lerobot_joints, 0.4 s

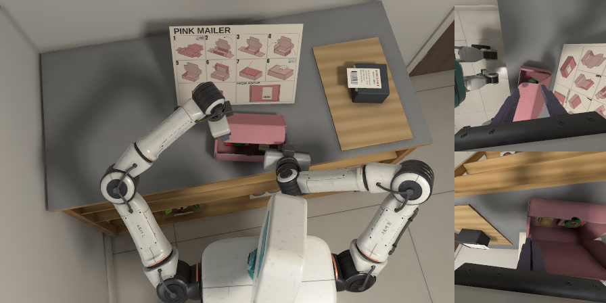R joints 145 20 -123 130 -104 68 118, 473 -103 123, 75 -9 -66, 14 99 3, 2. L joints 126 24 -92 78 -61 99 -20, 478 93 231, 11 -12 -99, 97 23 8, 58. Torso joints 205. Base. Camera 12 107 1373, 32 -2 -95, -6 -100 0
{"right_j1.pos": 145.3, "right_j2.pos": 20.3, "right_j3.pos": -122.7, "right_j4.pos": 130.3, "right_j5.pos": -103.7, "right_j6.pos": 67.7, "right_j7.pos": 117.8, "right_grip.pos": 1, "left_j1.pos": 126.3, "left_j2.pos": 24.4, "left_j3.pos": -92.4, "left_j4.pos": 77.9, "left_j5.pos": -61.3, "left_j6.pos": 99.5, "left_j7.pos": -19.9, "left_grip.pos": 45, "t1.pos": 205.0, "forward.pos": 0.0, "left.pos": 0.0, "turn_left.pos": 0.0}

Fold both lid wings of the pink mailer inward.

{"right_j1.pos": 145.3, "right_j2.pos": 20.3, "right_j3.pos": -122.6, "right_j4.pos": 130.4, "right_j5.pos": -104.0, "right_j6.pos": 67.7, "right_j7.pos": 118.1, "right_grip.pos": 0, "left_j1.pos": 121.7, "left_j2.pos": 4.2, "left_j3.pos": -92.5, "left_j4.pos": 55.3, "left_j5.pos": -62.9, "left_j6.pos": 106.9, "left_j7.pos": -39.6, "left_grip.pos": 61, "t1.pos": 204.9, "forward.pos": 0.2, "left.pos": -0.1, "turn_left.pos": 0.0}
